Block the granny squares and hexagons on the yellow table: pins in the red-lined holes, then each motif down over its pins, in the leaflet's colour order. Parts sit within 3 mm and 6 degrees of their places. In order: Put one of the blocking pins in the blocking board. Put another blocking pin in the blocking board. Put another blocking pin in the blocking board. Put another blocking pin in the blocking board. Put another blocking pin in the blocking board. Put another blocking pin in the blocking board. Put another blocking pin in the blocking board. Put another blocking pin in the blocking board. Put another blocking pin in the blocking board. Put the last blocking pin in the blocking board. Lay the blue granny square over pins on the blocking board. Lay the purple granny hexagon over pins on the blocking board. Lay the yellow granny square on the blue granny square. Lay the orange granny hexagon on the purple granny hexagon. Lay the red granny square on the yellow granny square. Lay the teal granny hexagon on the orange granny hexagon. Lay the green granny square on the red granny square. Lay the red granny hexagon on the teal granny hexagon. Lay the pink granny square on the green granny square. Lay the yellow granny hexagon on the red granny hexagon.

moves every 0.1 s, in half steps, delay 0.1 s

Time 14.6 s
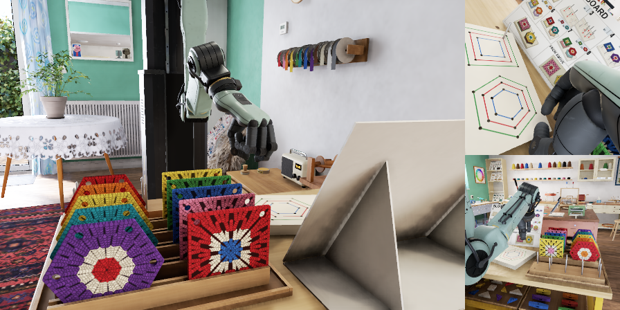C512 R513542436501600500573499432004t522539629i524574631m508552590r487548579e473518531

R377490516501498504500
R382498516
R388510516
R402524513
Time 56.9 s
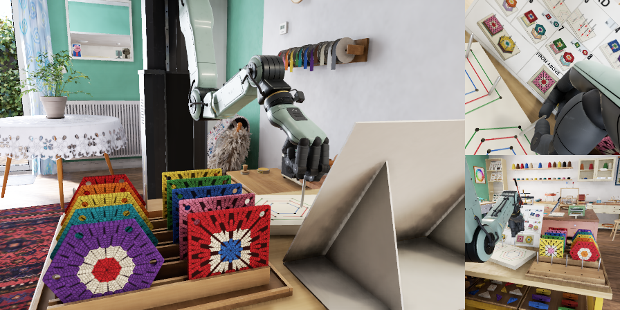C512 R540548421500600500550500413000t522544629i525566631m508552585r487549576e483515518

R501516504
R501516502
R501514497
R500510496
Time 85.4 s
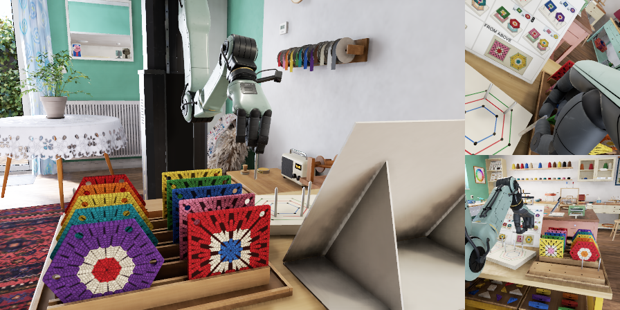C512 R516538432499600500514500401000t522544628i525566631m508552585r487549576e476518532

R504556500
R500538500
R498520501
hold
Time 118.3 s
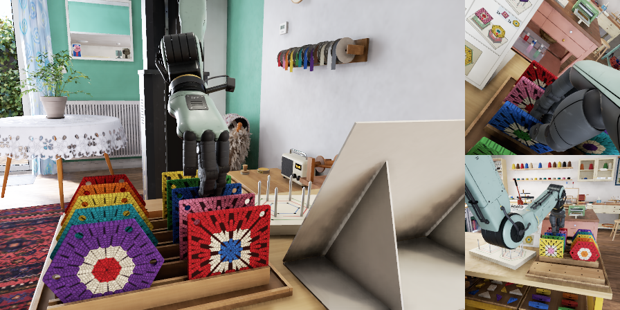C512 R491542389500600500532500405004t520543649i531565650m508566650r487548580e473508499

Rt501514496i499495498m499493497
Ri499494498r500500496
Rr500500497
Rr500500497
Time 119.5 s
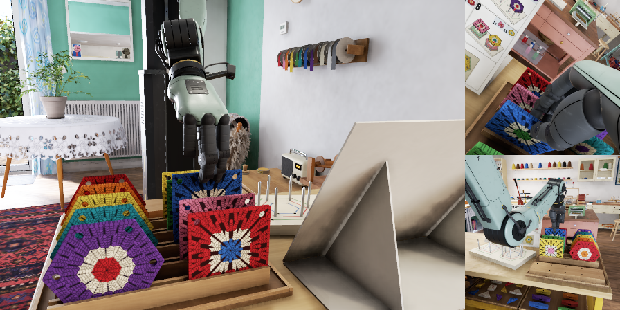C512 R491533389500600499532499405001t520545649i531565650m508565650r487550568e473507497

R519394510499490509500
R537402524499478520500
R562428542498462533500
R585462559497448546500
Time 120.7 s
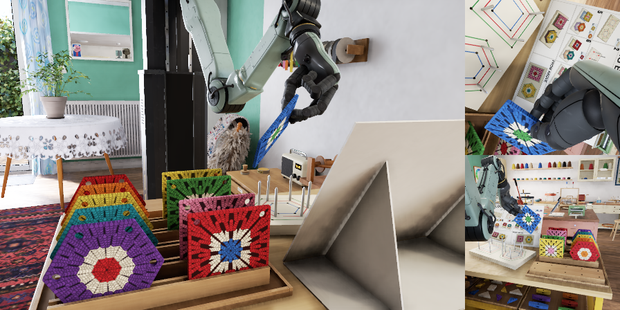C512 R534512421442563449581552473001t520545649i531565650m508565650r487551567e500508508

R584534572486432557500
R585552574485432560500
R586574576482430563500
R582594573480430564500
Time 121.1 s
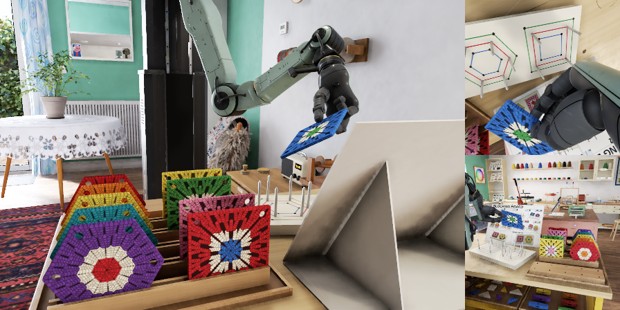C512 R554520436456530415554584502001t520545649i531565650m508565650r487551567e502512523

R576610567480436559500
R559606552484448547500
R542588535487460533500
R523558519494476517500
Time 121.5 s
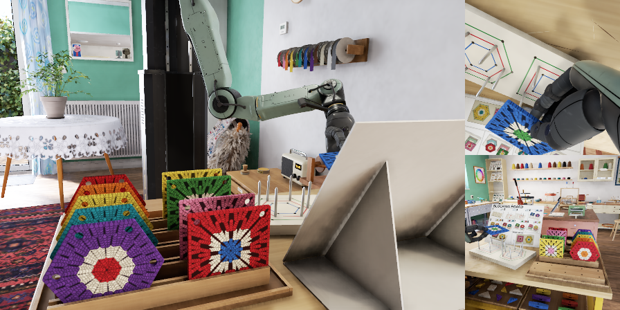C512 R573540450493504400509600503001t520545649i531565650m508565650r487551567e498514534

R507528508498490507500
R501510502
R499502498
hold
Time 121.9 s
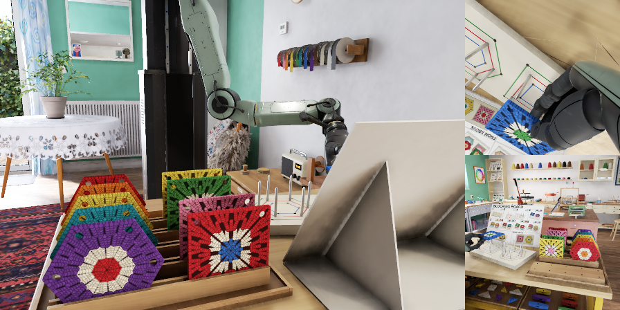C512 R576549453505500400500600500001t520545649i531565650m508565650r487551567e497515535

hold
R500506500500498500500
R498512501
R497514499501500502500
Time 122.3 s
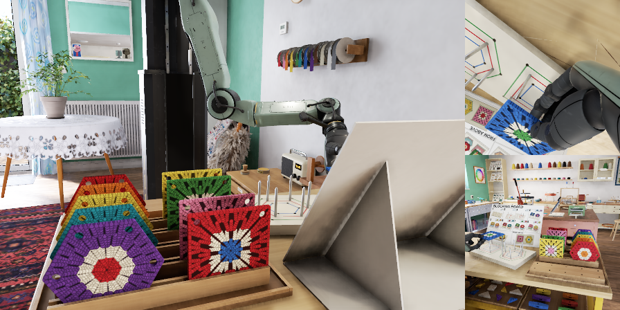C512 R576549453505500400500600500001t520545649i531565650m508565650r487551567e497515535

R499514498
R501510497
R499506496
R497504497
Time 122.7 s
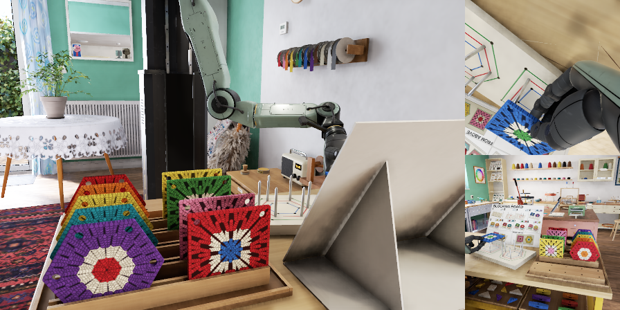C512 R576552452505500400499600500001t520545649i531565650m508565650r487551567e497515535

R494502502
R496500506
R498500507
R502500506
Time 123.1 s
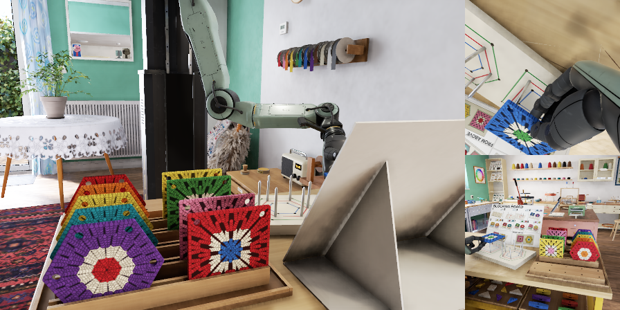C512 R575552453505501400499600501001t520545649i531565650m508565650r487551567e496515535

R505502502
R506502500
R506500498
R505500496
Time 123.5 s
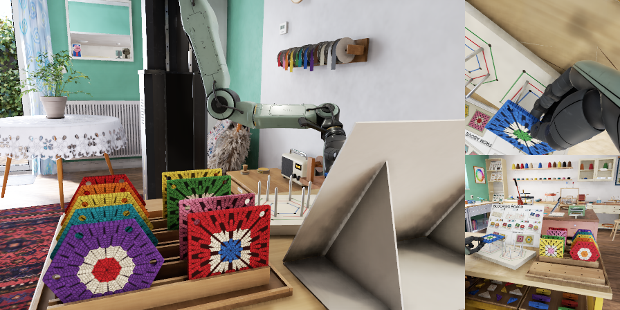C512 R576553453505501400499600501001t520545649i531565650m508565650r487551567e497515535

R502500493
R497500493
R494502496
R494504502
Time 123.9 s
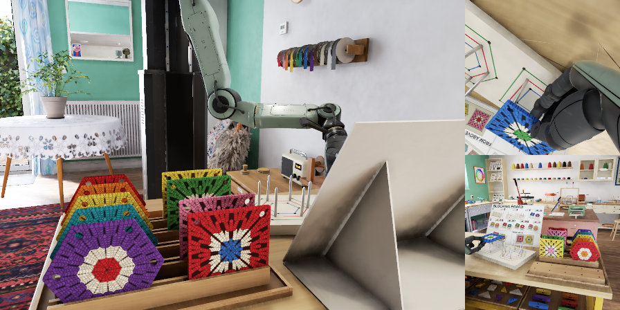C512 R577553452505501400499600500001t520545649i531565650m508565650r487551567e497515535

R498506505
R500508504
R501508502
R500506500
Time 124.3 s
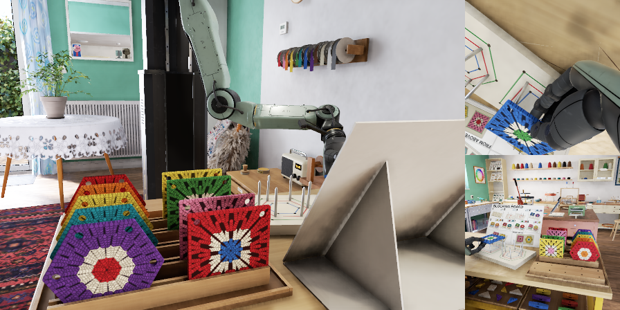C512 R576554453505501400499600501001t520545649i531565650m508565650r487551567e497515535

hold
R500500500
hold
R500500500503500501500t502512496i498493497m499493496
R499500498513500501500
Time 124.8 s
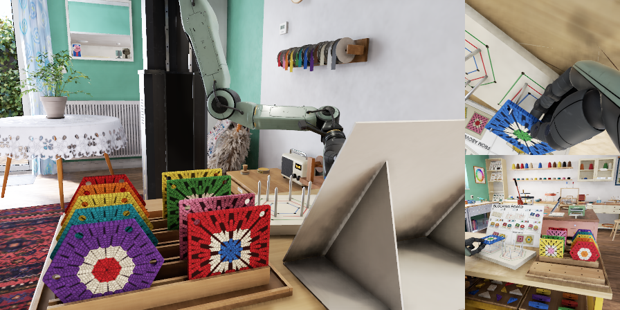C512 R576555453505501400499600501001t520545649i531565650m508565650r487551567e497515535

R501498497524500501500t501509497i499495498m500494497
R500496496529500502500t500503499i500498500m500499500
R500498494529500502500t500501500i500501500m500501500
R500502496529500502500t500499500i500501500m500501500
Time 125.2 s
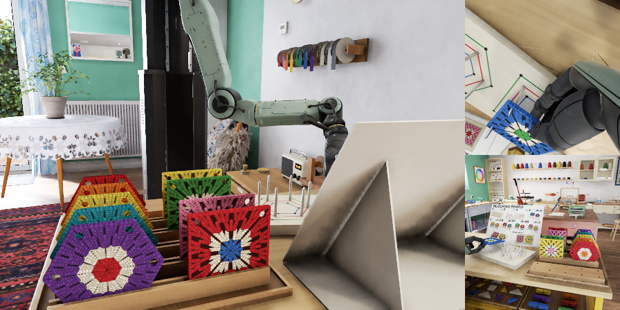C512 R576555452506516401498599516002t520544649i531566650m508565650r487551567e498514533

R500504496527500502500i500501500m500501500
R500506494526500501500i500501500m500501500
R500508494528500500500t500498500i500503500m500503500
R502508493529500502500t500496500i500504500m500505500
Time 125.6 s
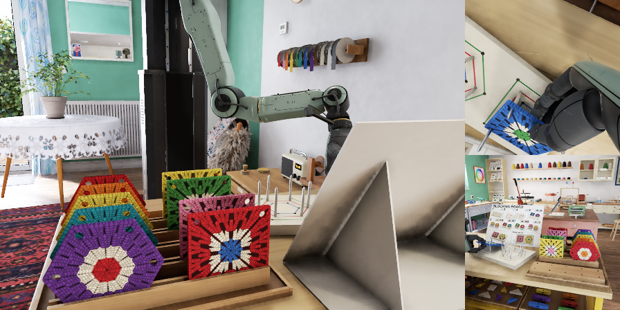C512 R576557452506534406497594534005t520543649i531567650m508567650r487551567e501513529

R502508493527500502500t500497500m500503500
R500504496516500502500t500499500
hold
R500498500502502499500
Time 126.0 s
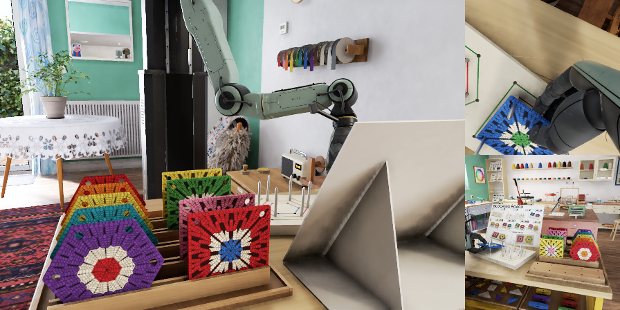C512 R576560451505553415495585552012t519540649i531571650m508571650r487551567e505511525

hold
R500500500r500500501
Ri500501500m500501500r500498506
Rr500497508
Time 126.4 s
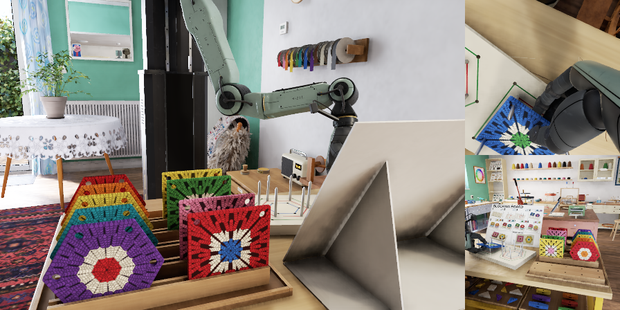C512 R576559451505553416496585553012t519540649i531571650m508571650r487551567e505511524

Rr500497508
R499500513r500499506
R497500536r500500504
R497500546t500501500
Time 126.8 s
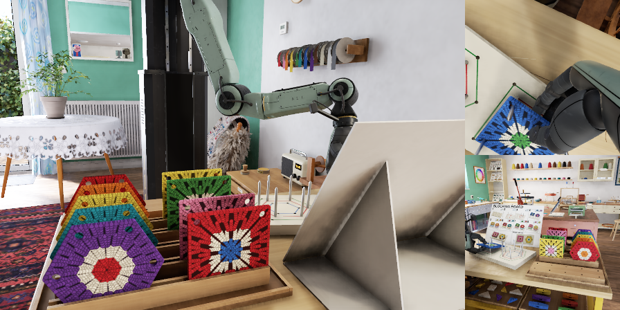C512 R576560452505553416496585553013t520540649i531572650m508572650r487548577e505511525

R497500542
R498500527
R498502512
hold
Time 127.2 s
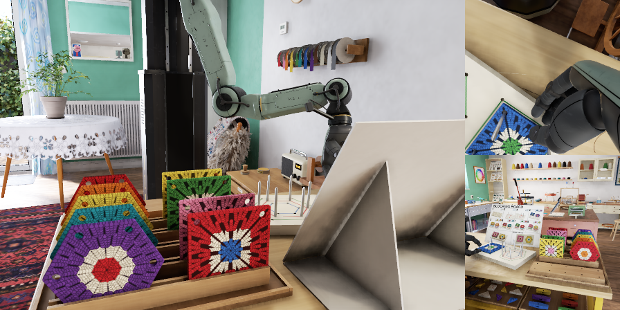C512 R576559461505553415496585553012t520541649i531572650m508572650r487548579e502513529

hold
hold
R500488500t500497500i500503500m500503500
R499472498
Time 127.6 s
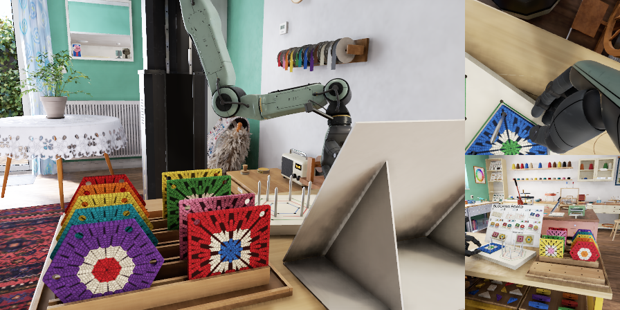C512 R576560461505553415496585553012t520541649i531572650m508572650r487548579e502513529

R496440495500502500500
R490414491501506497500
R475412473502516493500
R458424452502528488500
